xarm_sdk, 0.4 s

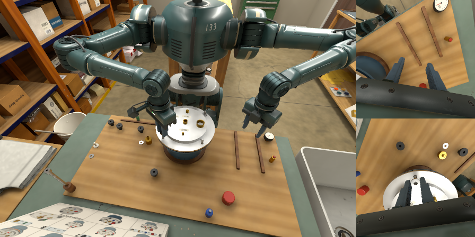R 413 -71 198, 1 -1 -100, -66 -75 0, 20. L 335 262 174, 0 0 -100, 65 76 0, 49. Base. Camera 774 51 676, -67 -12 -74, -16 99 -1
right.set_servo_cartesian([412.6, -71.2, 198.4, -179.9, -0.5, -41.0])
right.set_gripper_position(157)
left.set_servo_cartesian([335.5, 262.2, 174.1, 180.0, 0.0, 139.5])
left.set_gripper_position(381)
base.move(0.0, 0.0, 0.0)

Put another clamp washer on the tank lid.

right.set_servo_cartesian([412.9, -71.1, 187.3, -179.9, -0.5, -41.0])
right.set_gripper_position(95)
left.set_servo_cartesian([335.4, 262.1, 174.3, 179.9, 0.0, 139.5])
